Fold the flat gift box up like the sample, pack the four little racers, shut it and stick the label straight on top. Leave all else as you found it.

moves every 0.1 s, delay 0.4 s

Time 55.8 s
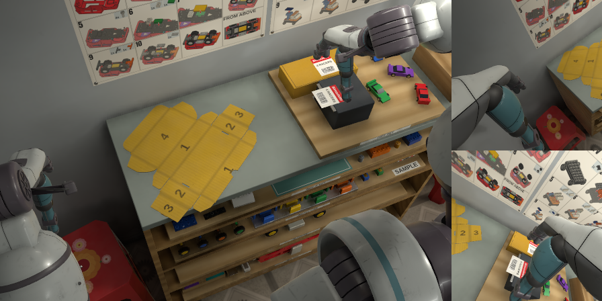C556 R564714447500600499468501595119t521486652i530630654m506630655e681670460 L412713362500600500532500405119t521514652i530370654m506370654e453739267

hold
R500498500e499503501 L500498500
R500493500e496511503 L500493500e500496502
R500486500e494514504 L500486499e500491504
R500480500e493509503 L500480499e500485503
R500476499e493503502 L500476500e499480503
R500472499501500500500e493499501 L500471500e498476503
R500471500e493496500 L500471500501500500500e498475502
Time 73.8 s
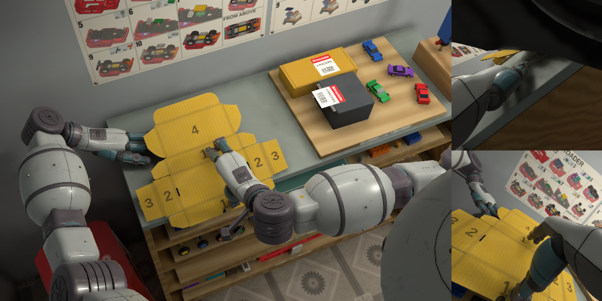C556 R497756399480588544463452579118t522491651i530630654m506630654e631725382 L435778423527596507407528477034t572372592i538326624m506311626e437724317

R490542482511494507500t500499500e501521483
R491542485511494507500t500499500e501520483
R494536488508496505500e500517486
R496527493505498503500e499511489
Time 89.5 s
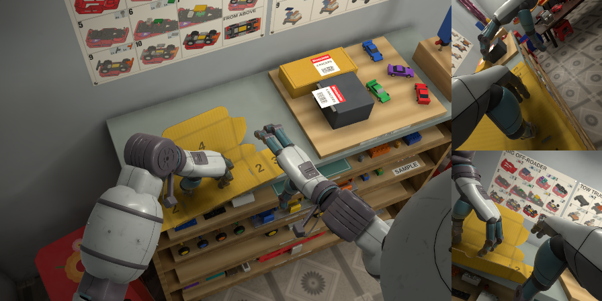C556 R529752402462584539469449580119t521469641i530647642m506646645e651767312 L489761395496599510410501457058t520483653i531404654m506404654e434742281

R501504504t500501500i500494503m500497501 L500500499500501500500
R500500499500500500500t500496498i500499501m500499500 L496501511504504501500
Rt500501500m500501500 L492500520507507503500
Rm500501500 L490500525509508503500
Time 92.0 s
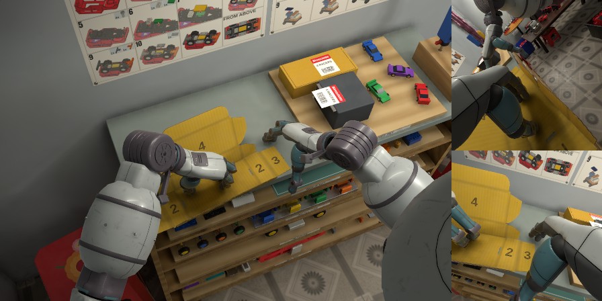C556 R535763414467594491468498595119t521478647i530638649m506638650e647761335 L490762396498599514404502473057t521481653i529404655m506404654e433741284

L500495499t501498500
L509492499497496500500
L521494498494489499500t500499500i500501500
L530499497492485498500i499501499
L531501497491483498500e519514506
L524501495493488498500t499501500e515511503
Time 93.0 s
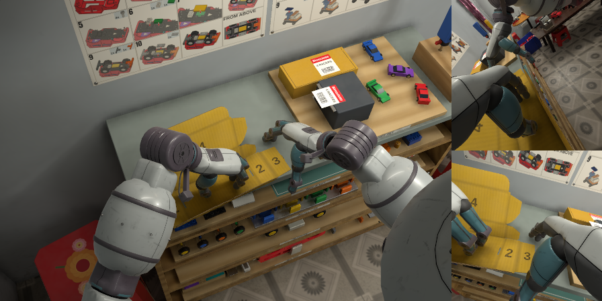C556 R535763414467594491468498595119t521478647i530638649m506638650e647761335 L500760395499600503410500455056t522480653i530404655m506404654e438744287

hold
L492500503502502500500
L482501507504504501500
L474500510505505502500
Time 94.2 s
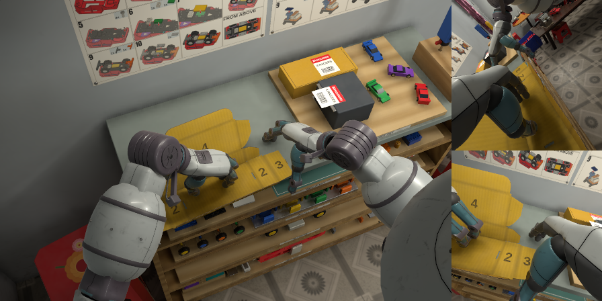C556 R535763414467594491468498595119t521478647i530638649m506638650e648760334 L489760396497599513408502462056t521480653i530404654m506404654e433741282

L500509500t501499500
Lt501498500i500499501
hold
Ri500498501m500499500
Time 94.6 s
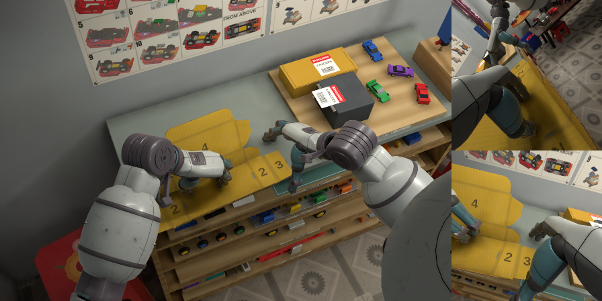C556 R535763414467594491468498595119t521478647i530638649m506638650e648760334 L488762397497599514408502462057t520481653i530405654m506404654e433741282

R493501499500499500500t500504502i500494503m500496502 Lt502498500
R483502497500497500500t500507504i500491504m500492504 Lt502497500i500498500
R477502496500496500500t500510505i500490504m500490504
R476500496500496500500t500510505i500490503m500489503
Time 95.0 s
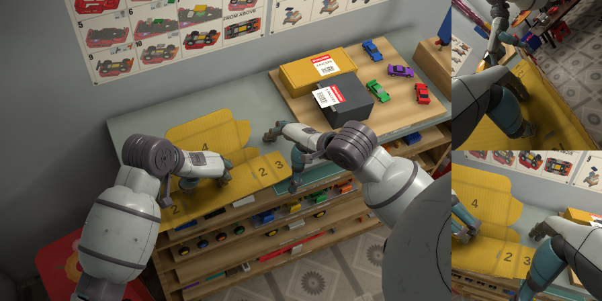C556 R535763414467594491468498595119t521478647i530638649m506638650e648760334 L488762397497599514407503462057t520481653i530405654m506404654e433741282

R484500496t500509503i500492502m500489502 Li500498501
R493500499t500509501i500492500m500490500
R498500500500499501500t501496499i501500500m500490500 Lt503497500
R499500500m500490500 Lt503497501i501497501
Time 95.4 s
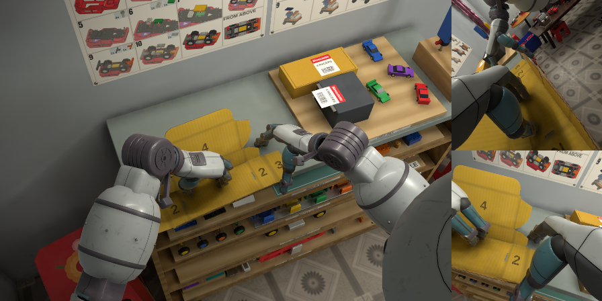C556 R528763412468594490464498593119t521485651i530628654m506630654e644761336 L488762397497599514407502462057t521481653i530404654m506404654e433741282

R499500500500500501500i500503500m500489500
R499499501m500489500
R499500501501500501500m500489500 Lt502497500
R499500501m500489500
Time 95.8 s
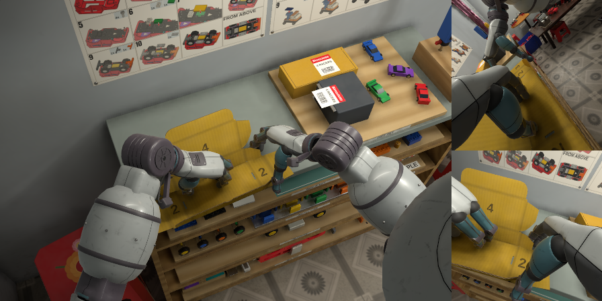C556 R526762411467594489462497592110t520490653i530622654m506617654e641761337 L488762397497599514407503462057t521481653i530405655m506404654e433741282

Rt500503501i500498501m500501500
R499500501500500501500t500514504i500491502m500500499
Rt500525505i500484502m500498499 Li500497500
R499501500500500501500t500526505i500484502m500494499
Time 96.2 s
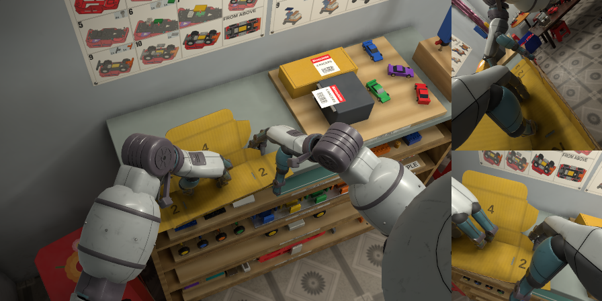C556 R525762411466594490462496592108t521485651i530624654m506602655e642762336 L488762397497599514407502462056t521480654i530404655m506404654e433741282

R499502500501500501500t500515502i500490501m500496500 Lt502498499
Rt500511501i500489499m500494499
R499501501i500490499m500495499
R498500501500500501500t500508500i500491499m500494499
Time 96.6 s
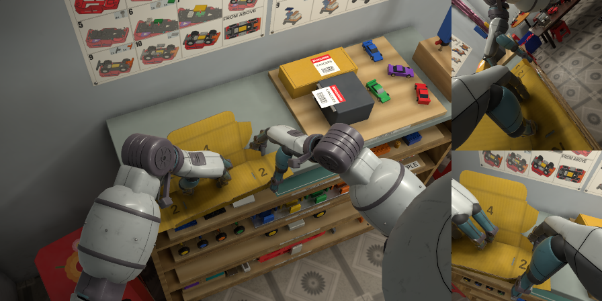C556 R525762411465593490462495592085t521501656i529612656m506601654e642762336 L488762397497599514407502462056t521480654i530404655m506404654e433741282

Rt501511499i500492499m500494500
R499500500501500501500t501513497i500491498m500491500
R496501499498499508500t502514496
R492502498494499516500t502512497 Lt502498501
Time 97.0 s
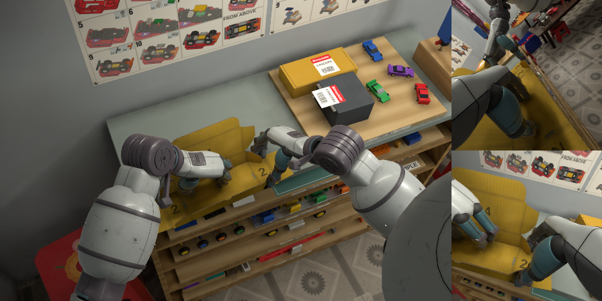C556 R525762410464593491462494592064t521514657i529600656m506595653e642762335 L488762397497599514407503462056t521480653i530404654m506404654e433741282

R488502497494499518500t503509499i500499500e503507483 Li501497501
R486502496496500513500t504514498i500490499m500493499e498506487
R485502494497500508500t503518495i500482497m500494499
R485502493497500506500t502514496i500485497m500496500
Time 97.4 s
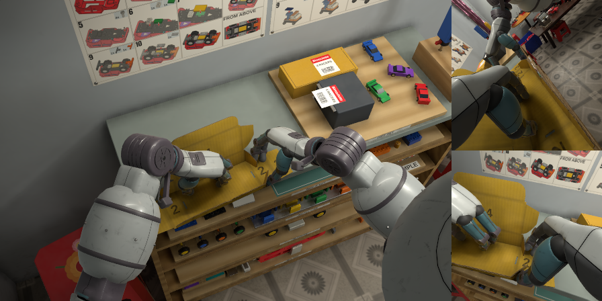C556 R524762410458590489462493592049t518520654i529592654m506586653e643763333 L488762397497599514408502462056t522480653i529404654m506404654e433741282

R486502494497499506500t501503499i500495499m500502501 Li502496501
R487502495497499508500t500490503i501506502m500505502
R490502497498500507500t499487503i501508503m500505502
Rt499489502i500508502m500504501 Li502496500
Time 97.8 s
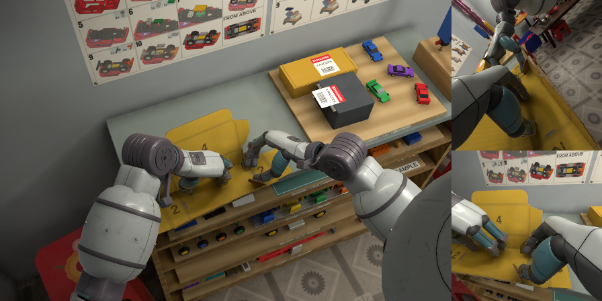C556 R517762407443580483462493592016t522541650i529576652m506580652e641766327 L488762397496599514408502462056t522480654i529404655m506404654e433741282

R499501500499500501500 Lt501499499
Ri500502500 Lt500499499
Rt500497500i500501500
hold
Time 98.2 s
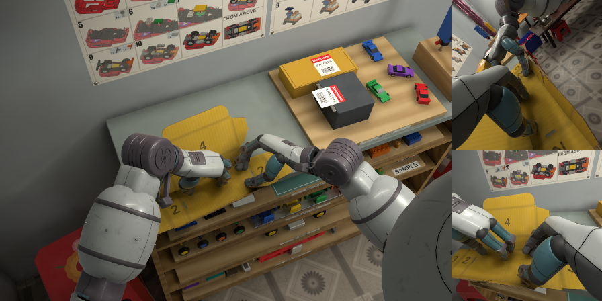C556 R513762405436574480463493592032t521531653i530583654m506584654e639767324 L488762397496599514408502462056t522480654i529404655m506404654e433741282

Rt500497500i500501500m500502500
Li501500500
Rt500499500 Lt501498501i501500501
Rt500501500i500499500m500501501 Li501501501
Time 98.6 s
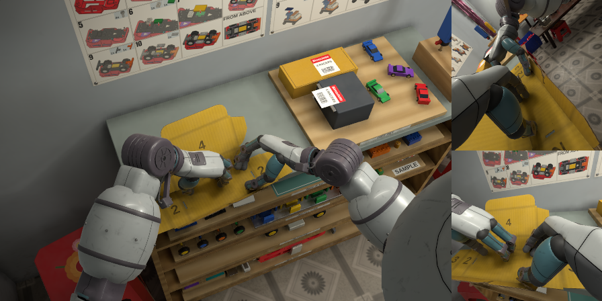C556 R513762404436574480462493592037t521528653i530585654m506585654e639767324 L488762397497599514408503462058t521481653i530402654m506404654e433741282

Rt500502500
Rt500503500i500498500m500499500 Li501502500
R499502501t500501500i500499500m499500500
Rt500499500 Lt501497500
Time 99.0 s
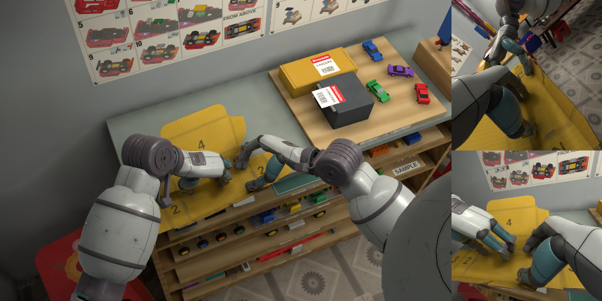C556 R513762405436574480462493592039t521527653i530586654m506586654e639767324 L488762397497599514408502462058t521481653i530402655m506404654e433741282

Ri500501500m500501500 Li501502500
Li501503500
hold
R503501503500500499500t500499500 Li500504500
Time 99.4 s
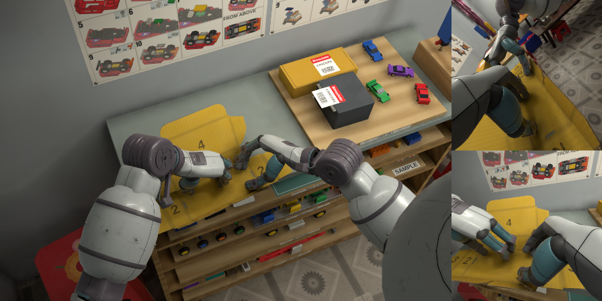C556 R513762405436574480462493592036t521529653i530584654m506585654e639767324 L488762397497599514408502462058t521481654i530402655m506404654e433741282

R513500507501500496500i500502500m500502500
R523498512502500493500t500498501i500504501m500504501 Lt501497499
R528495515503501493500i500505501 Li501505500
R528492515503501493500i500504500
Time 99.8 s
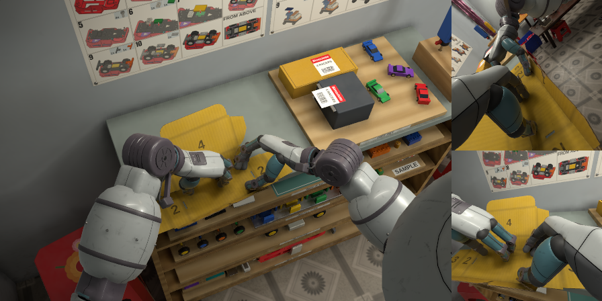C556 R513762405436574480462493592037t521528653i530585654m506586654e640767324 L488762397497599514408502462058t521481654i530402655m506404654e433741282

R528491514503500492500m500501500 Lt501497500i501505500
R526492512505498493500
R520495506511491497500
R515497501518484499500 Li500506500
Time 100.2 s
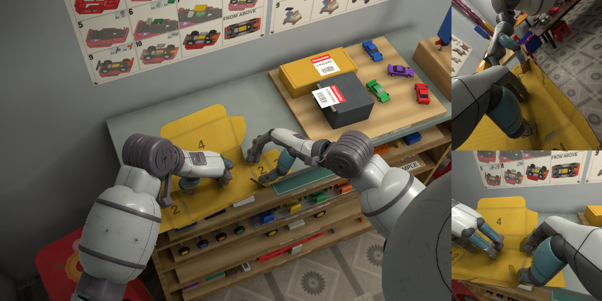C556 R523760410442580483463493593043t521526653i530589655m506589655e645765327 L488762397497599514408503462057t521480653i530403655m506404654e433741282

R513497498521481501500
R513497498521480501500
R513498497520480501500
R513498498520480502500 Lt502497500
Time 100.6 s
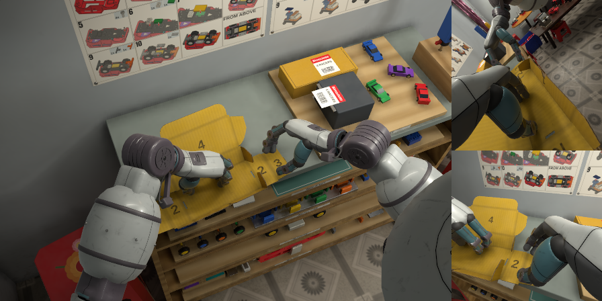C556 R533757413450586491452481585044t521526654i530591654m506590654e658758332 L488762397497599514408503462057t521480653i530403655m506404654e433741282

R512498498521480502500
R513498498521480502500 Li501506499
R513499498520480502500
R512499499517482502500
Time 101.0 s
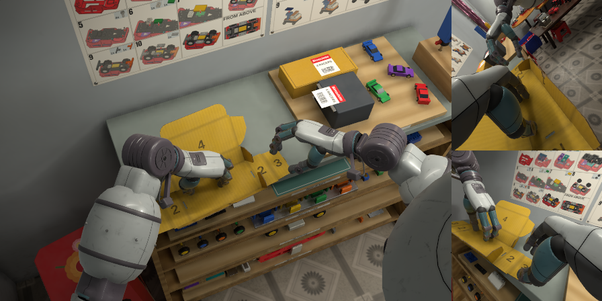C556 R539756413449586503431458559044t521526654i530591654m506590654e675748334 L488762397497599514408503462057t521480653i530403655m506404654e433741282

R506500500510489501500 Li501506500
R501501501
R498501501500499500500
Lt502496501i500505500
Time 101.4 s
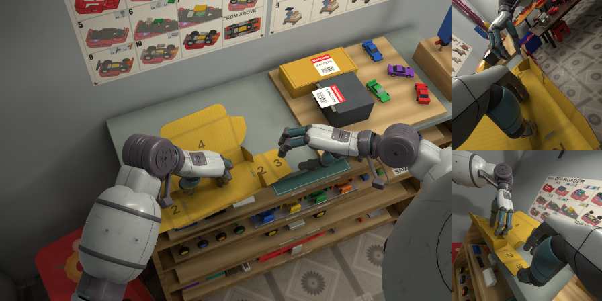C556 R545755412445583513421444524044t521526654i530591654m506590654e688735338 L488762397497599514408502462056t521480653i530404654m506404654e433741282

hold
hold
Lt502497500
hold
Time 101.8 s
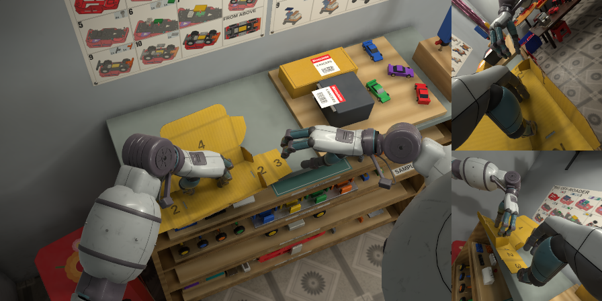C556 R545755412444582514420443519044t521526654i530591654m506590654e689734339 L488762397497599514408503462056t521480653i530404655m506404654e433741282

hold
L499501499
L501494499i500504500
L512493499498498499500t501500499
L524496498495496498500t499502499i500497500
L531500497494496498500t499503500i500496500
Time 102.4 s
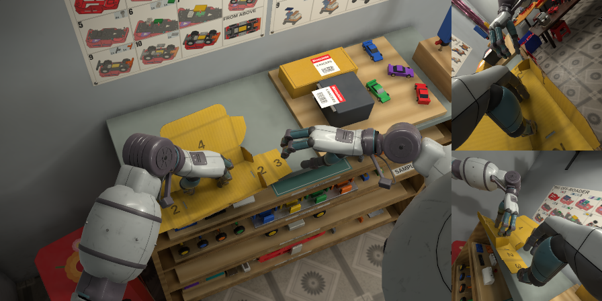C556 R545755412444582514420443519044t521526654i530591654m506590654e688734339 L488762397496599514407502462055t521480654i530404655m506404654e433741282

L531499497494496499500i500496500
L530500497494495498500t499501500
L528500497494495498500
L520501493e511508504
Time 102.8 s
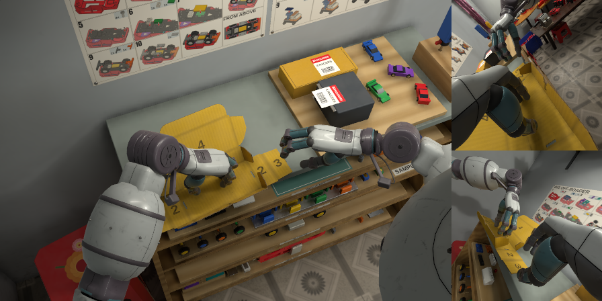C556 R545755412444582514420443519044t521526654i530591654m506590654e688734339 L493760396498599510409502460052t523478653i530408655m506404654e435742284

L512500490
L506501489
L504500490
L503501493
